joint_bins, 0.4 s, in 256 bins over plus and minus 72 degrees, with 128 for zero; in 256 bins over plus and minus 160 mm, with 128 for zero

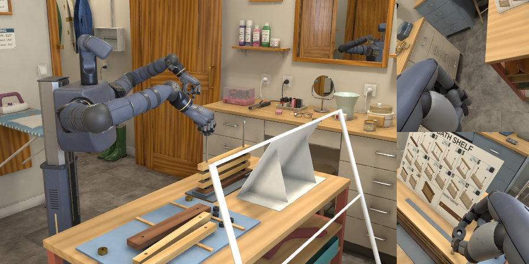R joints 108 55 -91 111 76 -63 80, 567 -153 261, 7 43 -90, 99 -15 1, 6, tips 15 33 124, 15 64 126, 7 44 65, -10 43 57, -22 42 52. L joints 70 97 -42 119 91 -77 23, 422 430 274, 3 0 -100, -100 3 -3, 0, tips 21 -44 80, 17 -47 124, 6 -44 74, -10 -40 66, -22 -39 60. Torso joints 676. Base. Camera 760 -1720 687, -14 96 -26, 99 14 0

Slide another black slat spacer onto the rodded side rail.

118 130 122 133 114 137 135 0 128 128 128 128 128 128 128 128 128 128 128 128 128 128 128 128 128 128 128 128 128 128 0 128 128 128 128 128 128 128 128 128 128 128 128 128 128 128 128 128 128 128
